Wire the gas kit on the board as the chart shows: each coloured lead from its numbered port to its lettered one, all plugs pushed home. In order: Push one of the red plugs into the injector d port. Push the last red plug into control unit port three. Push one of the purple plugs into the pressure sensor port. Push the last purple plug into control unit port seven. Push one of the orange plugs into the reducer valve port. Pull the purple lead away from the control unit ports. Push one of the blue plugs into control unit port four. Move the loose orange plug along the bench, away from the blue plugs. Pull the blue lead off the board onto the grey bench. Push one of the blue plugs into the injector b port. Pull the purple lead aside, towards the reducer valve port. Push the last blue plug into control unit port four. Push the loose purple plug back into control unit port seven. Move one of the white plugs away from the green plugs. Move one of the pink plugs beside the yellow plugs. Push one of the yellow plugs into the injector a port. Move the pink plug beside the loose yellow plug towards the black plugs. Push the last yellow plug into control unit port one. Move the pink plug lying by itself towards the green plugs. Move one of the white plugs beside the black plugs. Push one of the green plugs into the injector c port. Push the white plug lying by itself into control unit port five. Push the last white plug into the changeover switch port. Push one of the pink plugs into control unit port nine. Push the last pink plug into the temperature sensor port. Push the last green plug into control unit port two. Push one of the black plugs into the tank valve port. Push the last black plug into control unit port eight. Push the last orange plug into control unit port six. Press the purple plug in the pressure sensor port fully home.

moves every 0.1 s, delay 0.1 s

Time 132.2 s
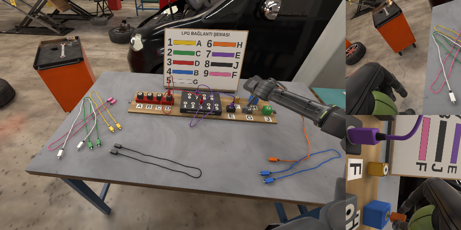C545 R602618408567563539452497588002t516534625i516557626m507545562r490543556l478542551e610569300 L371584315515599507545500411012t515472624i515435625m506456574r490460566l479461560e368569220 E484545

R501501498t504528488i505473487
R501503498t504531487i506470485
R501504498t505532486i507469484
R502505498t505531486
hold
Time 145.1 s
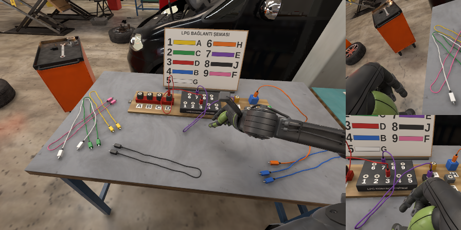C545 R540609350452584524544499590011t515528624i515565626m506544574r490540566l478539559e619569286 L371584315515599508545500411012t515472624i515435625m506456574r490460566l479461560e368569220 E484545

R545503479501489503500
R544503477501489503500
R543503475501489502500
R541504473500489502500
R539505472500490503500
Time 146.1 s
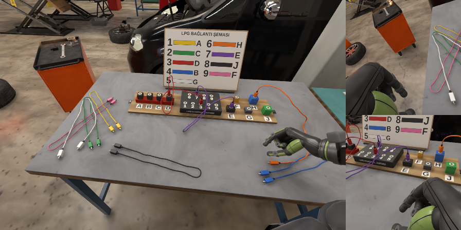C545 R583614323439579504506499600011t515528624i515565626m506544574r490540566l478539559e627531241 L371584315515599508545500411012t515472624i515435625m506456574r490460566l479461560e368569221 E484545

R529506482500490502500
R522509487500490502500
R512516491499490502500
R502524496499492502500
R496525500500495501500
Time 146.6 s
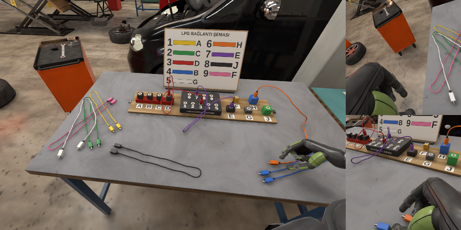C545 R594620315435576492488500599011t515528624i515565626m506544574r490540566l478539559e627537237 L371584315515599508545500411012t515472624i515435625m506456574r490460566l479461560e368569221 E484545

R496519500
R498511500
hold
hold
hold
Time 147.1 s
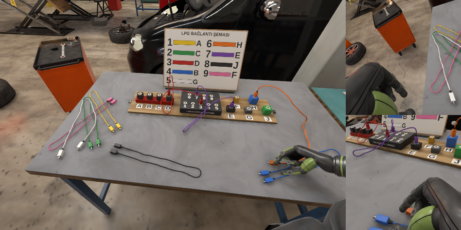C545 R593628315435576490485500599011t515528624i515565626m506544574r490540566l478539559e629542242 L371584315515599508545500411012t515472624i515435625m506456574r490460566l479461560e368569221 E484545

hold
hold
R498500500
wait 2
R500499500
hold
R499500500
R491506499500501499500
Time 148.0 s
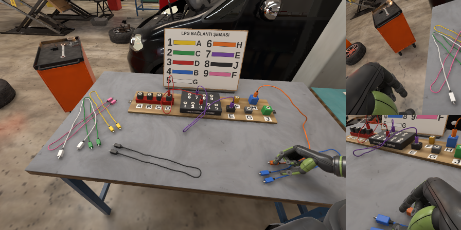C545 R593628315435576490485500599011t515528624i515565626m506544574r490540566l478539559e629542242 L371584315515599508545500411012t515472624i515435625m506456574r490460566l479461560e368569221 E484545

R484511498500502498500
R487512499
R494510500
R498508500
R498508499
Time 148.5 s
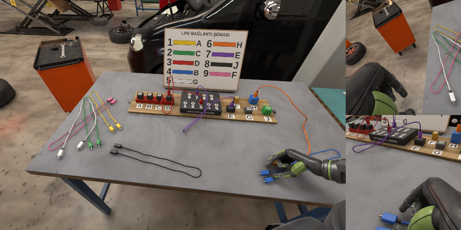C545 R588633314436577492487500599011t516529624i515565626m506544574r490540566l478539559e629544243 L371584315515599508545500411012t515472624i515435625m506456574r490460566l479461560e368569221 E484545

R494508498
R491503499
R489503498r500501500
R490503498
R492502498
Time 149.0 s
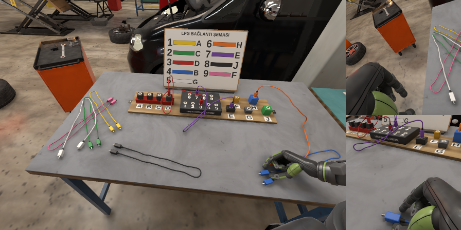C545 R586634314437577492487499599011t515529624i515565626m506544574r490540566l478539559e629545244 L371584315515599508545500411012t515472624i515435625m506456574r490460566l479461560e368569221 E484545

Rt500505500i500494500
R497503499
Ri500494500
Rt500504500i501494500
Rt500501500i500498500
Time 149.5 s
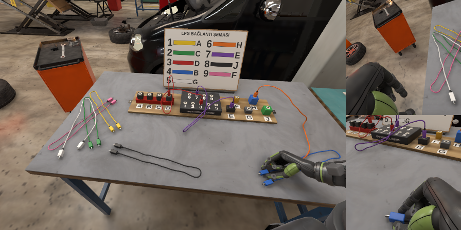C545 R584635314437578493487499599004t515532624i515560626m506544574r490540566l478539559e629545244 L371584315515599508545500411012t515472624i515435625m506456574r490460566l479461560e368569221 E484545

Rt501511497i502488496m500500499r500500499l500500499
Rt502522491i504477489m500500497r500500497l501500497
Rt503530486i506470484
Ri505472485m500500497r500500497
Rt504530487i502471485m500500497r500500497l501501498
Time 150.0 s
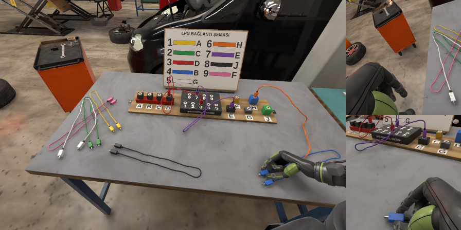C545 R584635314437578492487499599001t515534624i519557625m506544572r490540563l479539557e629545244 L371584315515599508545500411012t515472624i515435625m506456574r490460566l479461560e368569221 E484545

R499502500i505471485m500500497l501501498
Rt505529487m500500497r500500497l500500498
Rm500500497r500501497l500500498
hold
Rm500500497r500501498l500501498
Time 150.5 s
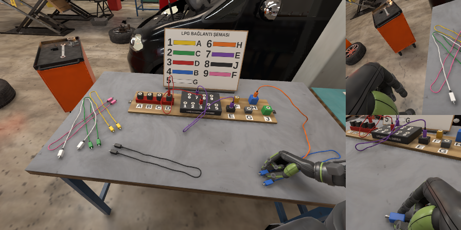C545 R584635314437577492487500599001t515535624i516557625m506544568r490540559l479540554e629545244 L371584315515599508545500411012t515472624i515435625m506456574r490460566l479461560e368569221 E484545

hold
Rm500500497r500501498
hold
Rm500501498r500501499l500501499
hold
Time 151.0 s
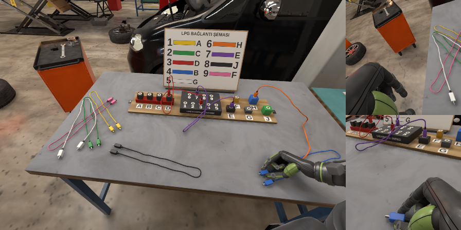C545 R584635314437577491486500599001t515535624i516557625m506544564r490541557l479541552e629545244 L371584315515599508545500411012t515472624i515435625m506456574r490460566l479461560e368569221 E484545

R499497500
R499490500500500499500r499502499
R498483501501499498500t505527489i505474488
R497479502501498496500t504519494i504482493m500500499
R497479504501497493500t503513496i502487495
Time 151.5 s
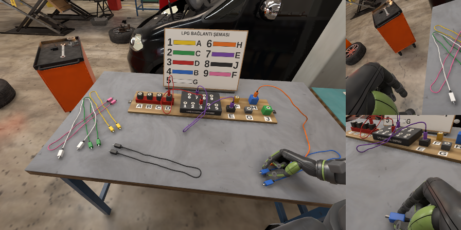C545 R583631314438578491486500599001t515535624i516557625m506545563r490543556l478542551e629542243 L371584315515599507545500411012t515472624i515435625m506456574r490460566l479461560e368569221 E484545

R495482506502496489500i501486495
R493485509502494487500i499485494
R493488511503494487500m500500501
R492491515503495488500
R492492520503496490500
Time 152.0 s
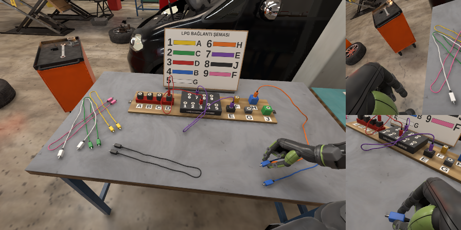C545 R581623318455589490477500597002t516534624i516558626m506545562r490543556l478542551e627530248 L371584315515599508545500411012t515472624i515435625m506456574r490460566l479461560e368569221 E484545

R490494526502496493500
R490496533501498496500
R488499538501499498500
R485501540
R481503537t502516495i502484494e492508538
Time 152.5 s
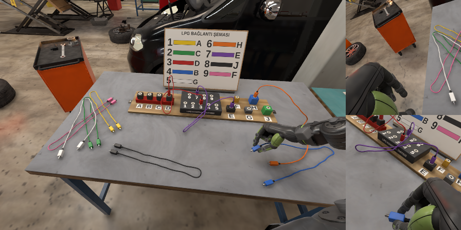C545 R576621333467594490472500596002t516534624i516558626m506545563r490543556l478542551e623524266 L371584315515599507545500411012t515472624i515435625m506456574r490460566l479461560e368569221 E484545

R478505531t503519493i503481492e490508536
R475506527t503522491i504478490e487505536
R472506524t504525489i505475488
R469506522501501500500t504529487i506472486
R464505518t504530487i506471485
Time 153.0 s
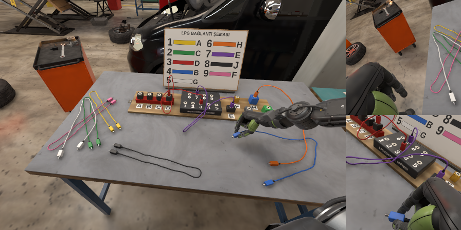C545 R564624350467594490471500596002t516535624i516557625m506545563r490543556l478542551e617527286 L371584315515599507545500411012t515472624i515435625m506456574r490460566l479461560e368569220 E484545

R461502513t503529487i506471485
R462499509e474495528
R465497505e476495523
R471497502e480496518
R477497501t502522491i504477490e485497513
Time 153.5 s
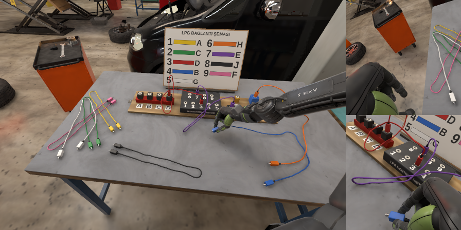C545 R544626357467594491472500596001t516535624i516557625m506545563r490543556l478542551e603524303 L371584315515599507545500411012t515472624i515435625m506456574r490460566l479461560e368569220 E484545

R488499500t501514495i503485494m500500499
Rt501513496i502486495
R500499499
hold
hold
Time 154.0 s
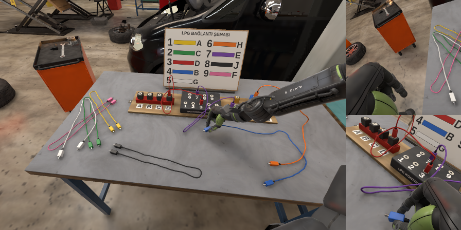C545 R538626358467594491472500596003t516534624i516557626m506545562r490543556l478542551e599524307 L371584315515599507545500411012t515472624i515435625m506456574r490460566l479461560e368569220 E484545

R501492500
R501484500
R501475499
R501470499
R500466499
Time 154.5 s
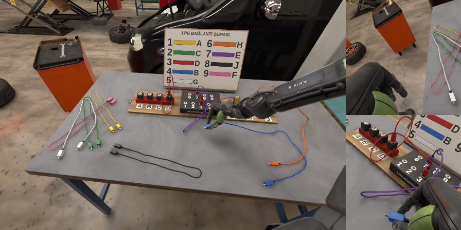C545 R538620358467594491472499596003t516534624i516557626m506545562r490543556l478542551e598519304 L371584315515599507545500411012t515472624i515435625m506456574r490460566l479461560e368569220 E484545

R500464499
R500462499
R500462499t501516494i503485494m500500501
R501471499
R501481499t501514495i502486495
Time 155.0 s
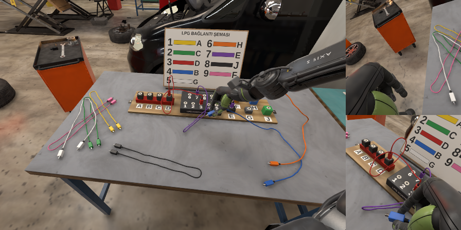C545 R538600358467594491472499596002t516534624i516557626m506545562r490543556l478542551e594503296 L371584315515599507545500411012t515472624i515435625m506456574r490460566l479461560e368569220 E484545

R501491499
hold
hold
hold
hold
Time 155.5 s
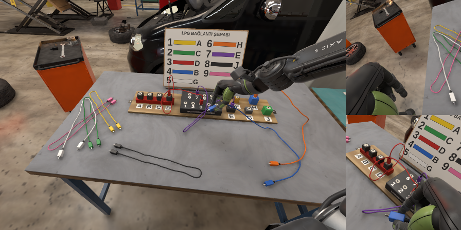C545 R538595358467594491472499596002t516534624i516558626m506545563r490543556l478542551e593500293 L371584315515599507545500411012t515472624i515435625m506456574r490460566l479461560e368569220 E484545

hold
R501499498
hold
hold
hold
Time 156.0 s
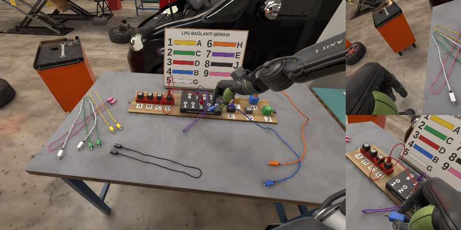C545 R538595357467594491472499596002t516534624i516558626m506545563r490543556l478542551e593500293 L371584315515599507545500411012t515472624i515435625m506456574r490460566l479461560e368569220 E484545

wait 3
R500498501500497498500
R500496504502493495500
R500495508504490491500
R501494511505488489500
R501493513506487488500
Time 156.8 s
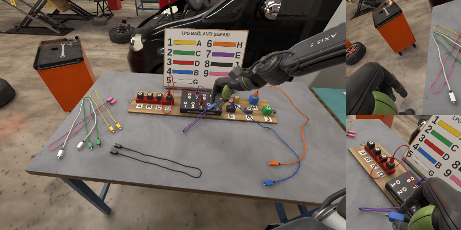C545 R538594360478597491461499592002t516534624i516558626m506545563r490543556l478542551e589498294 L371584315515599507545500411012t515472624i515435625m506456574r490460566l479461560e368569220 E484545

R501493514506487489500
R501494513507487489500
R502495513508486489500
R502496513509486490500t500514496
R502497513509487491500e501506506
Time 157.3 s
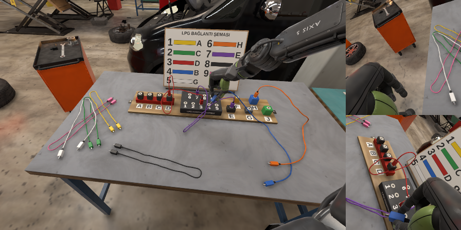C545 R539592368500600501439499579002t516534624i516558626m506545563r490543556l478542551e582496297 L371584315515599507545500411012t515472624i515435625m506456574r490460566l479461560e368569220 E484545

R502498513509487491500
R502498513510487492500
R502499512511486493500
R502500512511486493500
R503502512511487493500t501515495i503483494
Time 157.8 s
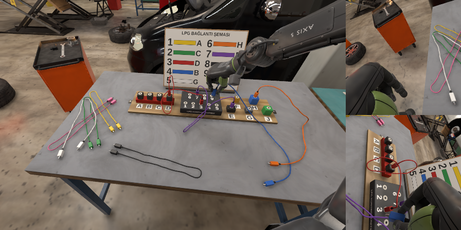C545 R540591377512597521420497560002t515534624i516558626m506545563r490543556l478542551e584499300 L371584315515599507545500411012t515472624i515435625m506456574r490460566l479461560e368569220 E484545

R503502513512487494500t501514495i503485494
R504502513512486495500
R504503512512486495500t501515495i502484494
R504504512513487496500t502519493i503481492
R504506512513486497500t501517494i502483493
